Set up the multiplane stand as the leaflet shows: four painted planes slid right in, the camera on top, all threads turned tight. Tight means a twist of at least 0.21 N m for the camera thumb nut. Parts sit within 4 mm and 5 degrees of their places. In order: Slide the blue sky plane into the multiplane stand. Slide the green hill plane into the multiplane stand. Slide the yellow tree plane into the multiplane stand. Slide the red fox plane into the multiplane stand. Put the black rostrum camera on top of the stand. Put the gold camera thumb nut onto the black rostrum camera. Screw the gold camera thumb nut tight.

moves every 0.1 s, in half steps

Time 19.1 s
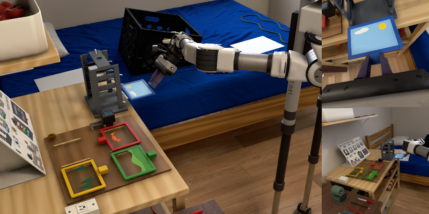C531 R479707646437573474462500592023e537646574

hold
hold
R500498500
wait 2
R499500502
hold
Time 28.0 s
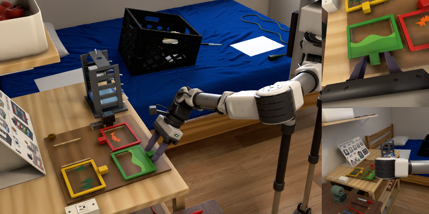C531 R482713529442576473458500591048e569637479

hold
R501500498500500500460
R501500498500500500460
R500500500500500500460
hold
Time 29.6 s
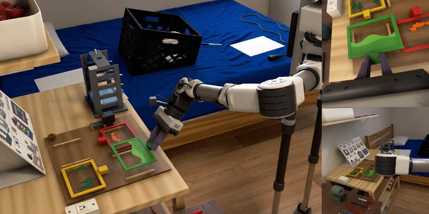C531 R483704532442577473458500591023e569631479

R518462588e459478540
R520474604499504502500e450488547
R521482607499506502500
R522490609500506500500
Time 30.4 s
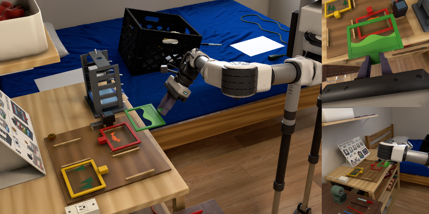C531 R492697575440577477464500593023e548630504

R518498610500506500500e453504589
R513498610e456504597
R507498610500504500500
R498498611
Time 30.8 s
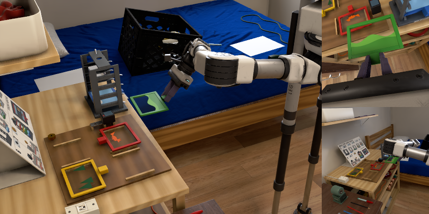C531 R495697599440577479467501594023e539631523

R488496609
R480498608
R471500604
R459500600499498502500
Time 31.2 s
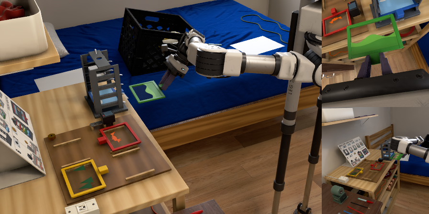C531 R491696622440577479468501595023e534635545

R451500595499496502500
R449500588501494503500
R451500578501494503500
R461500558499496502500
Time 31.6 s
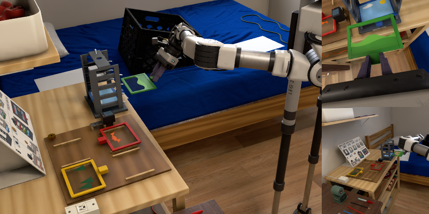C531 R481696641440577476464500593023e535639567

R473500537499498502500
R485498518
hold
hold
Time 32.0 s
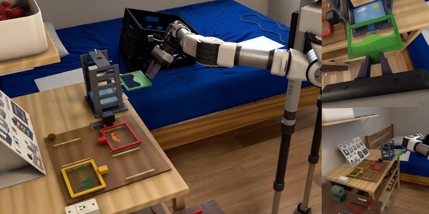C531 R478696646440576476463500593023e537640573

hold
R500500500500498500500
R498500499
R490500494
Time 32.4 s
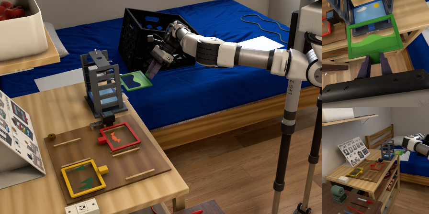C531 R478696646441577476462500593023e537640574

R480498490
R475498488
R472500489
R470500489
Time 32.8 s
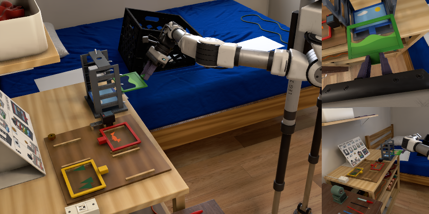C531 R472696643441577475462500592023e537640573

R469500486
R460500482
R450502479
R445500477500500500500
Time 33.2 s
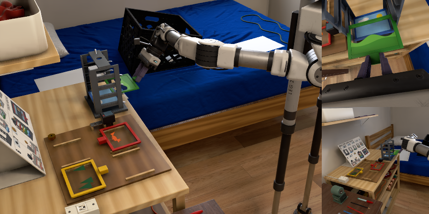C531 R463696639440576475462500592023e536641573

R445502477
R445502477
R445502477
R454502480
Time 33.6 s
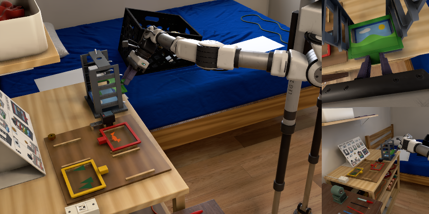C531 R451696635440576476462500592023e537643574

R465502485
R475502488
R482502491499500497525
R491502496
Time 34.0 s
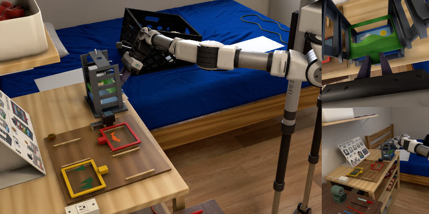C531 R446696633440576476462500593023e537644576

hold
R499504497
hold
hold
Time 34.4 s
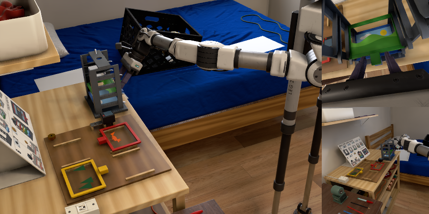C531 R446696632441577475462500593048e537645577

R500498500
hold
hold
R517490506
R534482511
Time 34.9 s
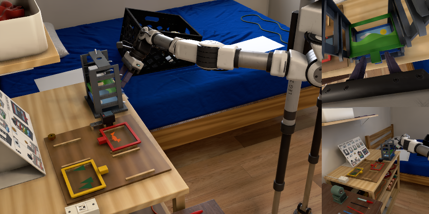C531 R448695633441577475462500593048e537644576

R551480502503502497500
R562484483504504495500
R561490448503506493500
R555498418504506491500
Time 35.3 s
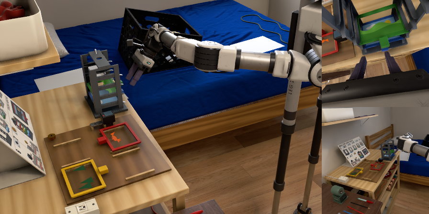C531 R460693627443579479465500594048e534639562

R540504395
R524510387501502496500
R510512386
R501512385501498498500
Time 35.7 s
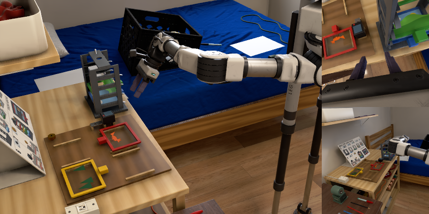C531 R465695604444580481467500594048e535636536

R493510384
R489510384500496500500
R484510385499496502500
R480510385499496504500e531494426
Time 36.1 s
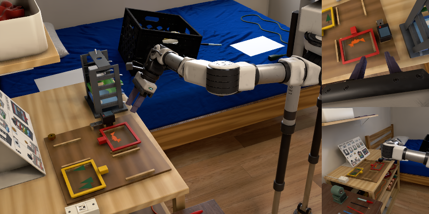C531 R462697579444580479464499593048e540636517

R475510386497496503500
R473510387497496503500
R473510387498496506500
R473508387498494506500
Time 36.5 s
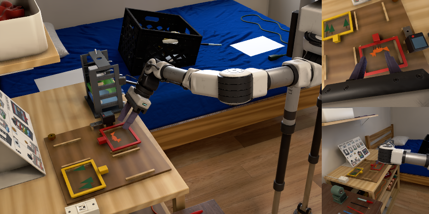C531 R456699555442578476462500592048e547636503

R472508389498496506500
R472508389498496506500
R473510387498496506500
R472510389e529504464
